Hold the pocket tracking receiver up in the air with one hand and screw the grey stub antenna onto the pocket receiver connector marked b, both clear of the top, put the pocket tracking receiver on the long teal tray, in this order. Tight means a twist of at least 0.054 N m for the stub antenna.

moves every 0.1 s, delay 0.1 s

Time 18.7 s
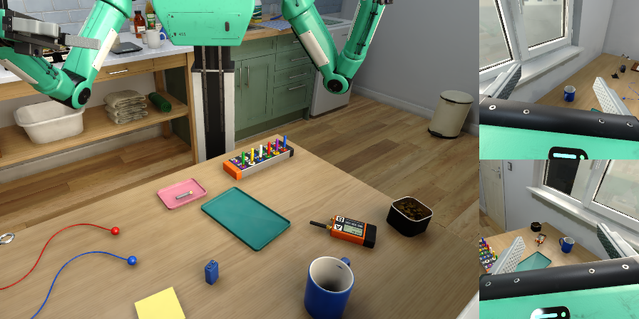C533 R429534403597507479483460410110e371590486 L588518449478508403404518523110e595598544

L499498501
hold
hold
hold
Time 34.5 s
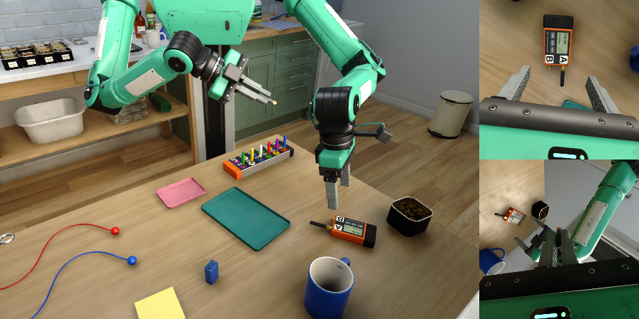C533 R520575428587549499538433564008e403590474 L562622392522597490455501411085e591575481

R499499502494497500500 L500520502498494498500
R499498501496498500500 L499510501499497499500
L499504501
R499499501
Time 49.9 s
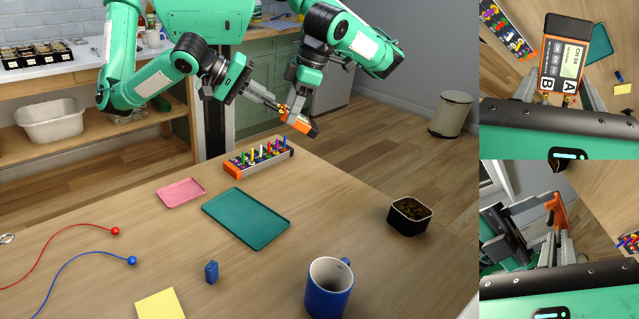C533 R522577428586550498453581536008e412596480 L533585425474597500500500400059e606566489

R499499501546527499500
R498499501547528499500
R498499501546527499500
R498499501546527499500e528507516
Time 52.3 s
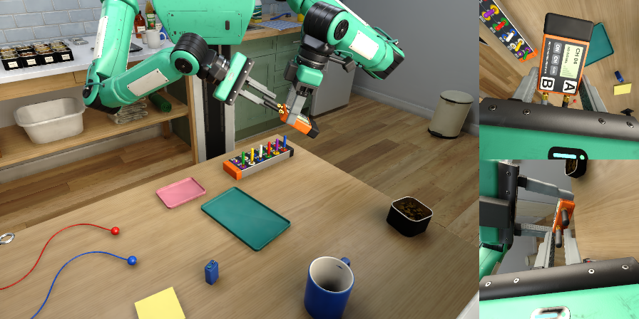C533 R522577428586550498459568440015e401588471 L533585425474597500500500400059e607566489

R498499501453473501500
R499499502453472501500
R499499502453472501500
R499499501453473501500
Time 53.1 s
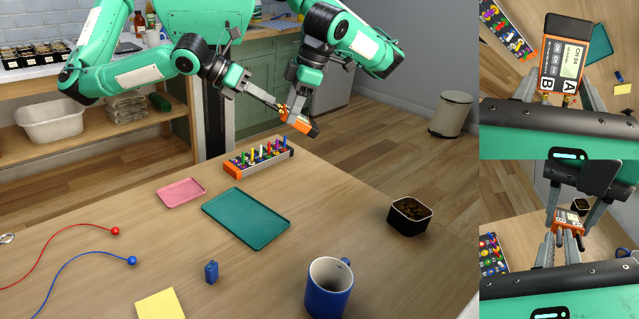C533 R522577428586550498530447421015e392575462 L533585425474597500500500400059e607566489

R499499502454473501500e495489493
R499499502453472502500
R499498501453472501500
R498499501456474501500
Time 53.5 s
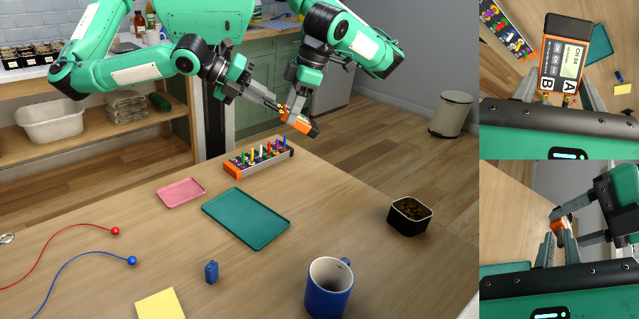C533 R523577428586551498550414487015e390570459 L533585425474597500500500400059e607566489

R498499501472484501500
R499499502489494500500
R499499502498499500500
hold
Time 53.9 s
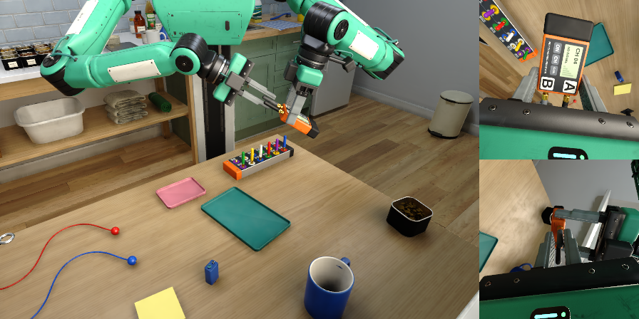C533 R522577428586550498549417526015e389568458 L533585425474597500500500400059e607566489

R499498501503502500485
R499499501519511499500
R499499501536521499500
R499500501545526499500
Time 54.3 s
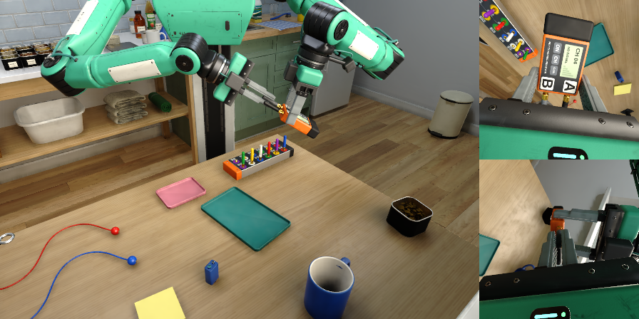C533 R522577428586550498550414505008e389570459 L533585425474597499500500400059e607566489

R499499501547527499500
R499500501547528499500
R499500501546528499500e509516510
R498500501546527499500
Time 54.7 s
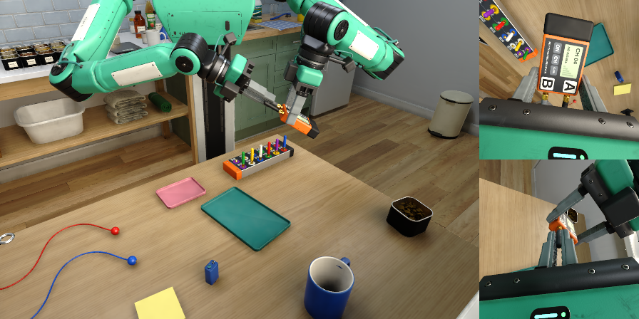C533 R522577428586550498536435433008e392576462 L533585425474597499500500400059e607566489

R498500501547527499500
R499500501547528499500
R499500501546527499500
R499499502546527499500
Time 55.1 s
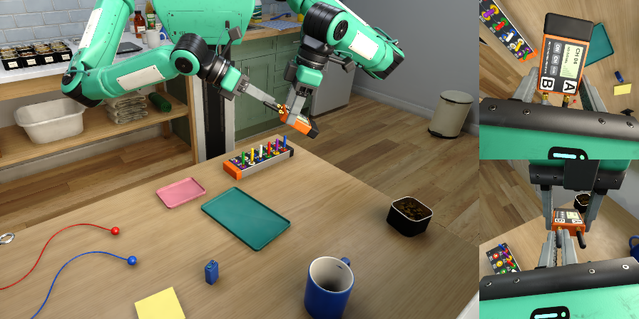C533 R522577428587550498501495400008e396582466 L533585425474597500500500400059e607566489

R498499501546527499500
R498499502547527499500
R499500502547527499500e515514511
R499500502547527499500
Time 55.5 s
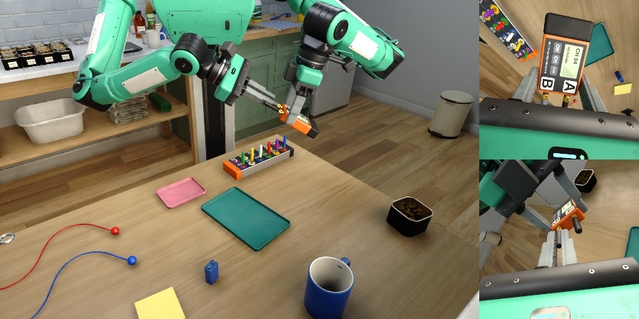C533 R522577428587550498465557426008e401588471 L533585425474597500500500400059e607566489

R499499502547527499500
R499499501547527499500
R499499501547527499500e520512513
R499499502546527499500
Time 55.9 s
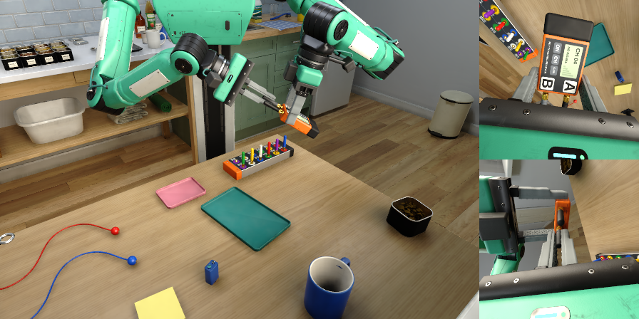C533 R522577428587550498450586495008e408593476 L533585425474597500500500400059e607566489

R499499502547527499500
R499499502546526499500
R499499501547527499500
R499498501547527499500
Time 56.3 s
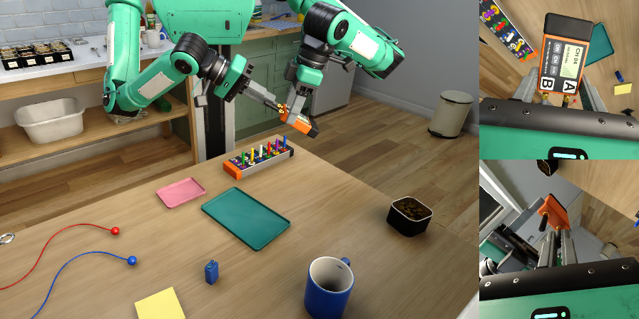C533 R522577428586550498464565567008e416598482 L533585425474596500500500400059e607565489

R499498501546527498500e527509516
R499499501546527498500
R499499501544526499500
R498498501528516499500
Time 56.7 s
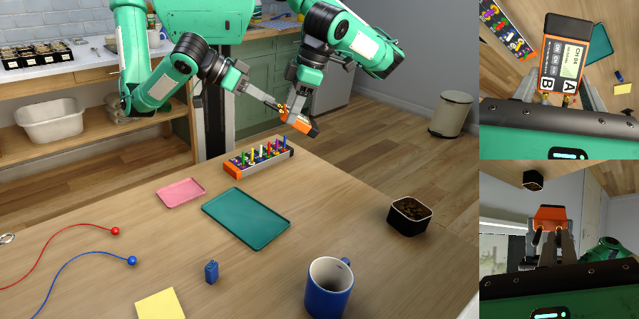C533 R522577428586550498499505600008e427601489 L533585425474597500500500400059e607566489

R498499501510506499500
R498499501501501500500
hold
hold
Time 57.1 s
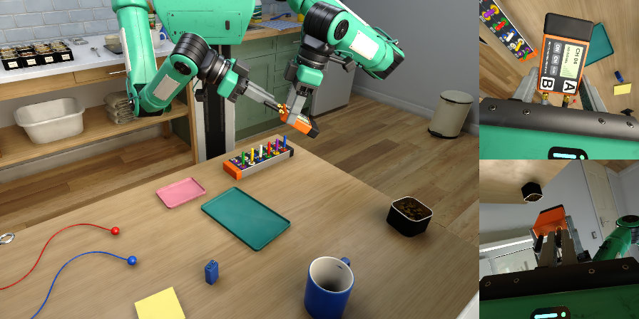C533 R522577428586550498509489599008e428602491 L533585425474596500500500400059e606566489

R499498501481489501510
R499498501462478501507
R498499501454473501500
R498500501453473501500e477492484
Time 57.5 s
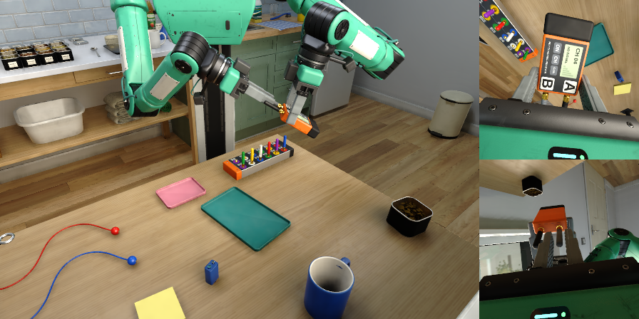C533 R522577428586551498489523597015e420600485 L534585425474597500500500400059e607566489

R499499502453473501500
R500498502453472501500
R499499502453472501500
R498500501454473501500
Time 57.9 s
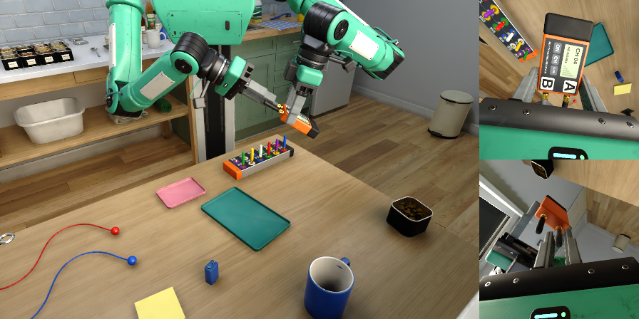C533 R523577428586551498457575550015e411595479 L533585425474597500500500400059e607566489

R498499501453473501500
R499498501453473501500e485488487
R499499502453472501500
R499499502454472501500
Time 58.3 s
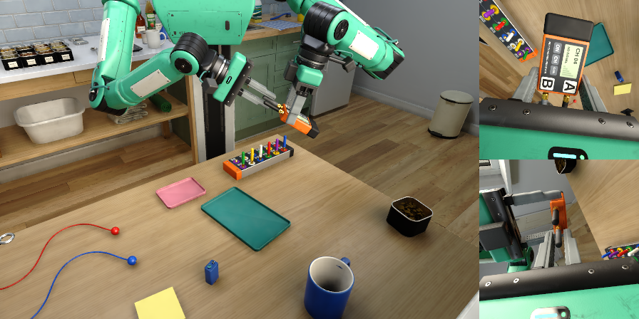C533 R522577428586550498451583474015e404590473 L533585425474597500500500400059e607566489

R499499501453473501500
R499499501454473501500
R498499501453472501500
R499499502454473501500
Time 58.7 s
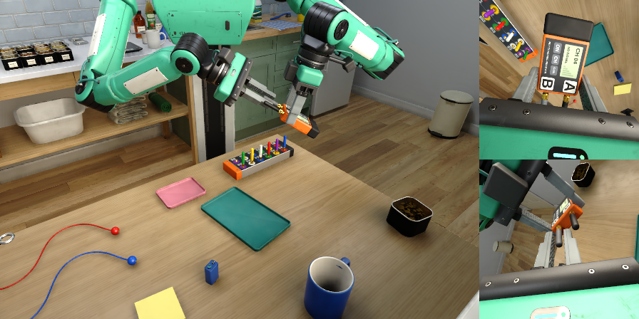C533 R522577428586551498473542413015e398584468 L533585425474597500500500400059e607566489

R499499502453473501500
R499499502453472501500e493488492
R498499501453472501500
R499499501454473501500
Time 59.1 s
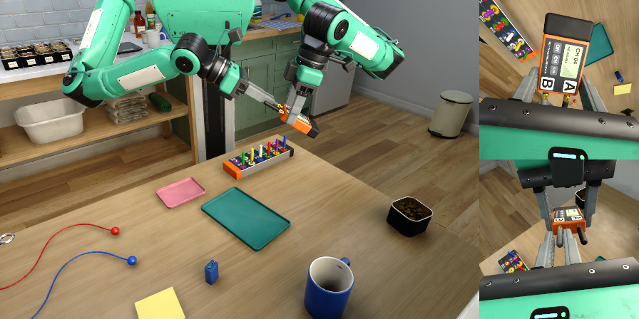C533 R522577428586551498512476404015e394579464 L533585425474597500500500400059e607565489

R499498501453473501500
R499499501453472501500
R498499501453472501500
R499499501453472501500
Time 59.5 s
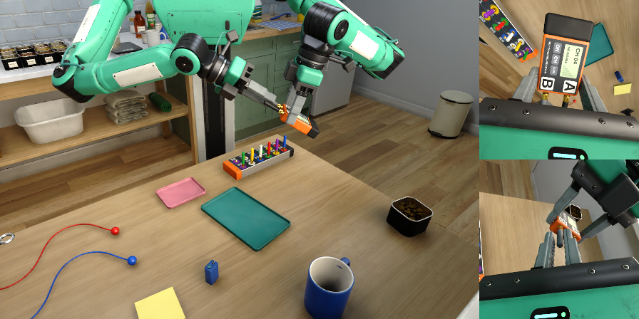C533 R522577428586550498543424451015e391573460 L533585425474597500500500400059e607565489

R499499501454473501500
R499500502457475502500
R498499502472484501500
hold
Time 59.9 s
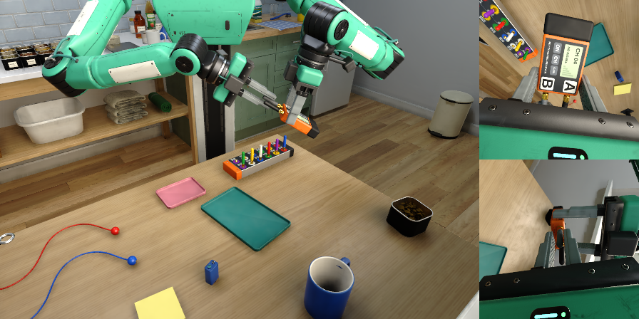C533 R522577428586551498550416522015e388568458 L533585425474597500500500400059e607565489

R499499501498499500500
hold
R500499501503502500485
R499499502519511499500
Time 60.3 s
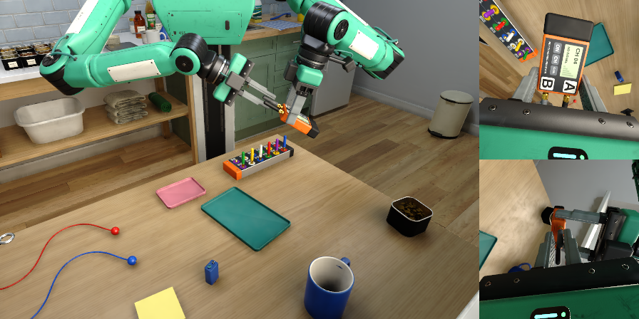C533 R522577428586551498549417526014e389568458 L533585425474597500500500400059e607566489

R498499501536521499500
R498499501545526499500
R499499501547527499500
R499500501547528499500
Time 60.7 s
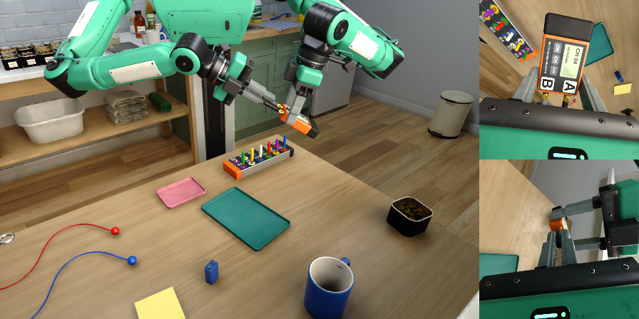C533 R522576428586550498547418468008e391572460 L533585425474596500500500400059e607566489

R499500501546528499500
R498500501546527499500e509516510
R498499501547527499500
R498499501546527499500
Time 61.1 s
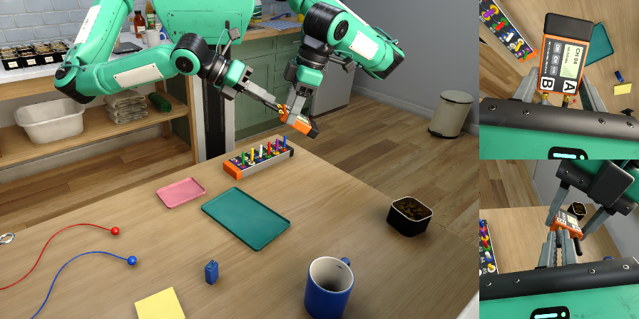C533 R522577428587550499521461410008e394579464 L533585425474597500500500400059e607566489

R499499501547528499500
R499500502547528499500
R498499501546527499500
R498499502547527499500
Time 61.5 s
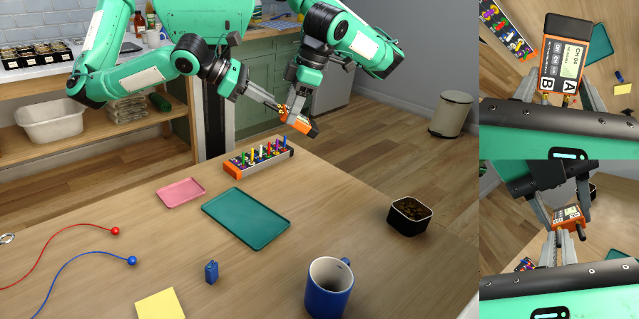C533 R522577428587550498482527406008e398584468 L533585425474597500500500400059e607566489

R499499501547527499500
R499499501547527499500e516514511
R499499502546527499500
R498499502547527499500
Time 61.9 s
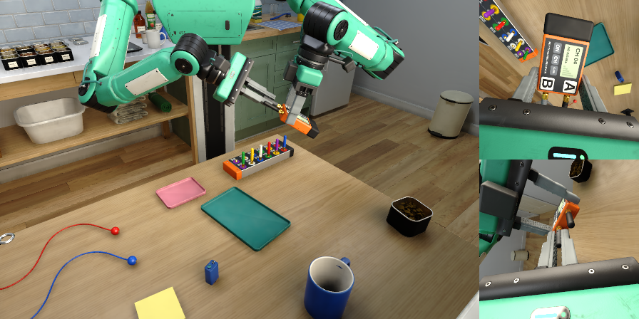C533 R522577428587550498454577456008e404590473 L533585425474597500500500400059e607566489

R498499502547527499500
R498499501547527499500
R499499501547527499500e522512514
R499499501547527499500
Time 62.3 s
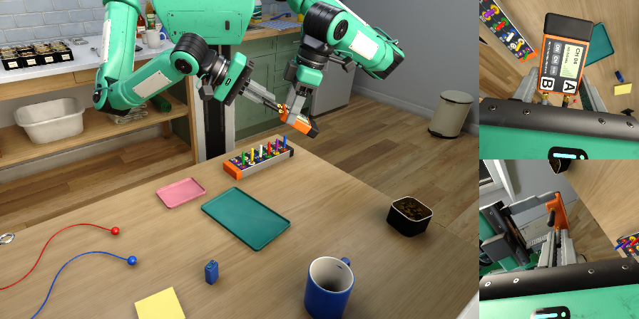C533 R522577428586550498453582534008e411595479 L533585425474597500500500400059e606566489

R499498502546527499500
R498498502547527499500
R498498501547527498500
R498499501547527498500
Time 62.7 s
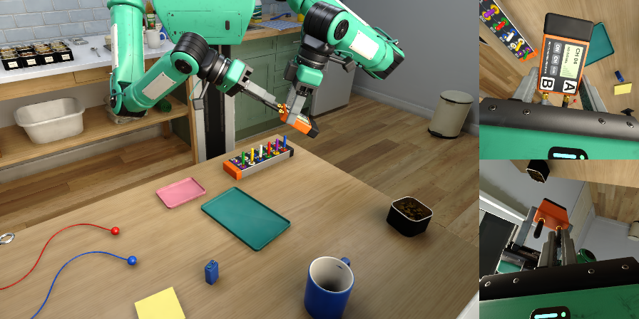C533 R522577428586551498480538590008e420600485 L533585425474596500500500400059e606566489

R499499501544526499500e527506515
R499498501527516500500
R498498501510506500500
R498499501
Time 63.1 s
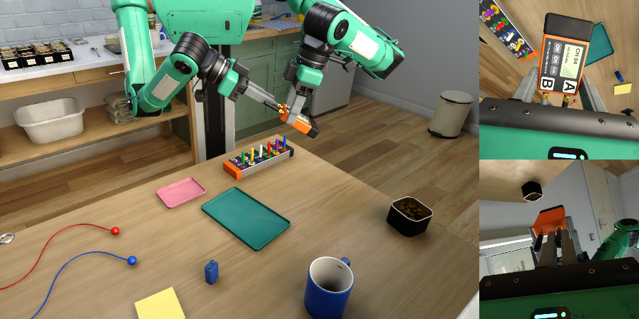C533 R523577428586551498509489599008e427601490 L533585425473596500500500400059e607566489

R498499501500500500500
R498498501497498500510
R499498501481489500507
R499499502463479501500
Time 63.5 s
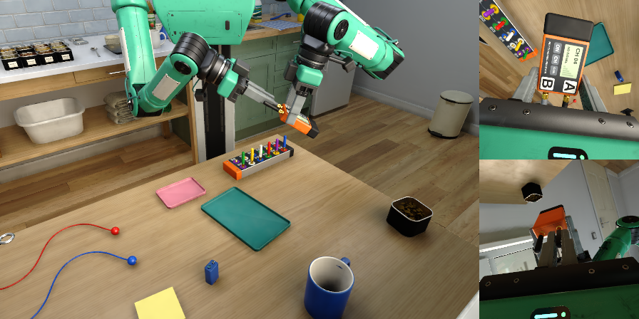C533 R522577428586550498506493600017e426601489 L533585425474596500500500400059e607566489

R498499502454474501500
R498499501453473501500
R499499501454473501500e479490484
R499499501453472501500
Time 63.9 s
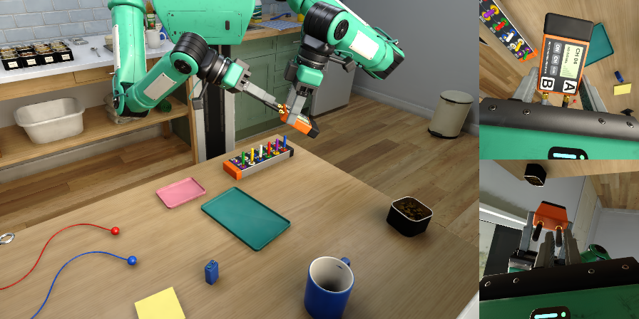C533 R522577428586550498471553579015e415598482 L533585425474597500500500400059e607566489

R499498502453472501500
R499499501453473501500
R499499501454473501500
R499499501453473501500
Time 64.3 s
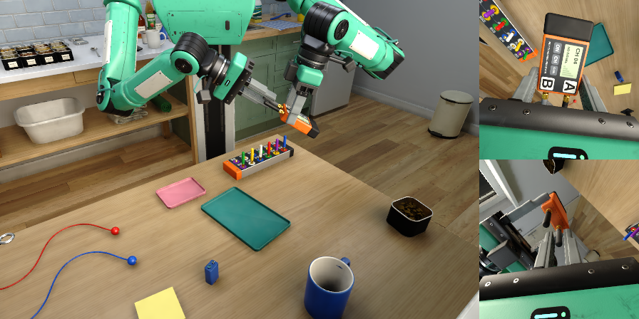C533 R522577428586550498450586513015e407592475 L533585425474597500500500400059e607566489

R498499501453473501500e486488488
R499499502453472501500
R499499502453472501500
R499499502454473501500
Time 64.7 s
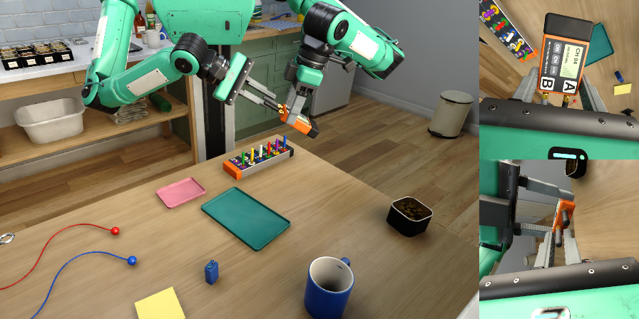C533 R522577428586550498459567438015e400587470 L533585425474597500500500400059e607566489

R498499501453473501500
R499499501453472501500
R499499501453472501500
R499499502454473501500
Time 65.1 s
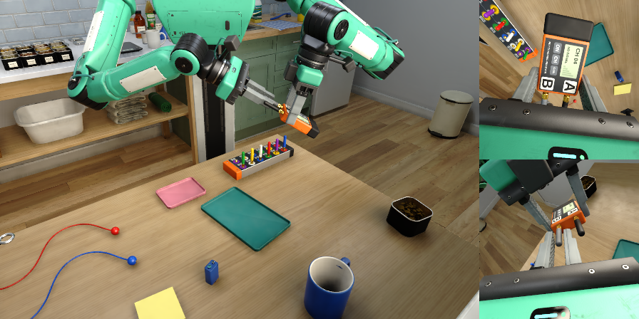C533 R522577428586550498493509401015e395581465 L533585425474597500500500400059e607566489

R498499501453473501500
R499499502453472501500
R499498501453472501500e495488493
R499499501453473501500
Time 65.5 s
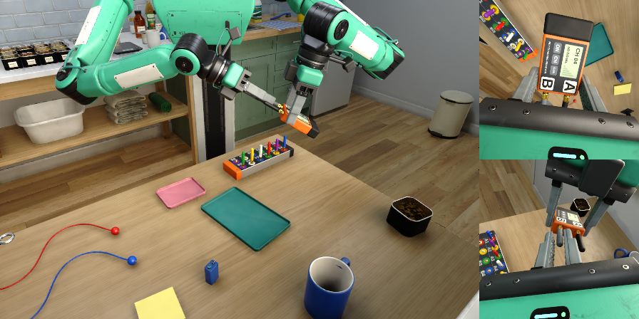C533 R522577428586550498530446422015e392575462 L533585425474597500500500400059e607565489

R499499501453473501500
R499499502453472502500
R498499501453472502500
R498499501456474501500
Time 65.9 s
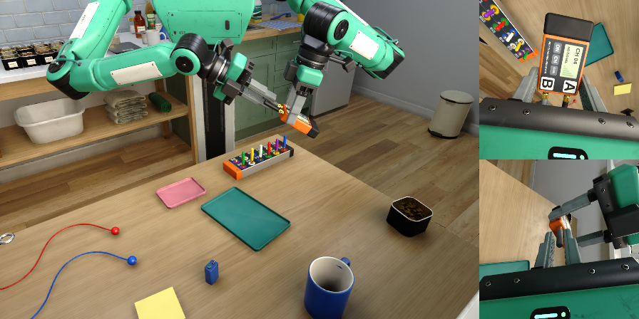C533 R522577428586551498550414489015e389569459 L533585425474597500500500400059e607565489

R499499501473484500500
R499498501489494500500
R499499502
hold
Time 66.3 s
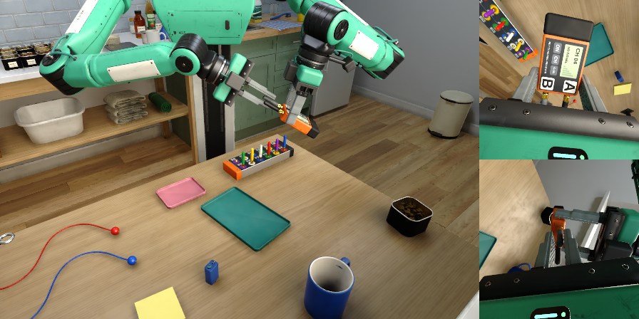C533 R522577428586550498549417527015e388567458 L533585425474597500500500400059e607565489

hold
hold
R499499501519511500485
R499499501538522499500
R499500501546527499500
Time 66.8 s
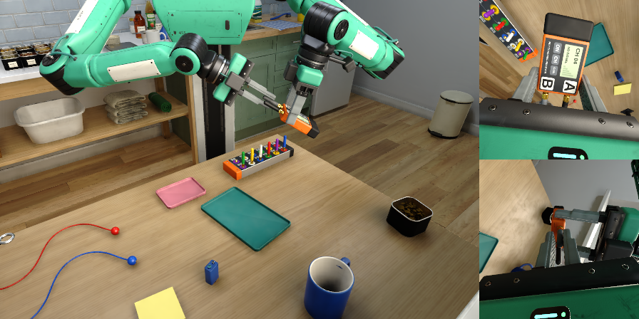C533 R522577428586551498551414507008e389569459 L533585425474597500500500400059e607565489

R499500501546527499500
R499500501546527499500
R499500501547528499500
R499500501546528499500
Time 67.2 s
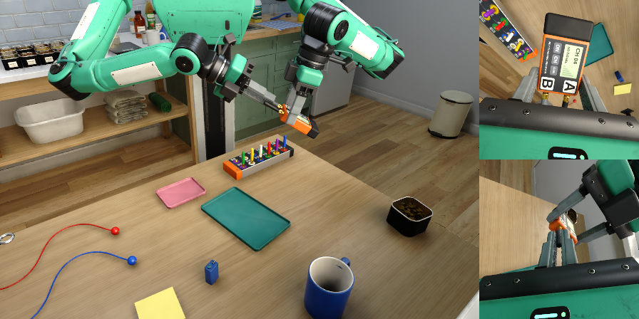C533 R522577428586550498537434434008e392575462 L533585425474597499500499400059e607565489

R499499501546527499500e510516509
R499500501547528499500
R499500501547528499500
R499499501547527499500
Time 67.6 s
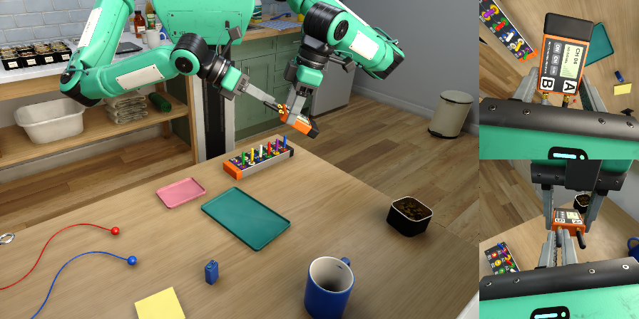C533 R522577428587550498501493400008e396581466 L533585425474597499500499400059e607566489

R498499502547527499500
R499500502547527499500
R499500502547527499500
R499499501547527500500e516514511
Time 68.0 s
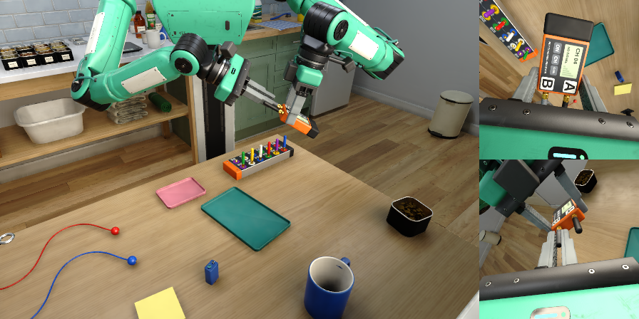C533 R522577428587550498466557425008e400587470 L533585425474597500500500400059e607566489

R499499502547527500500
R499499502547527499500
R499499502547527499500
R499499501547527499500
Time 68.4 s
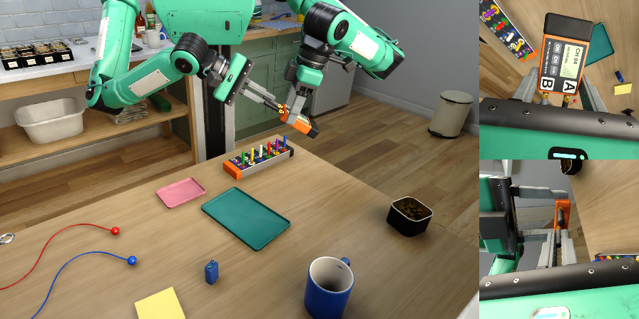C533 R522577428587550498450586494008e407593476 L533585425474596500500500400059e607566489

R499499501547527499500
R499499502546527499500
R499499502547527499500e523511516
R499499502547527499500
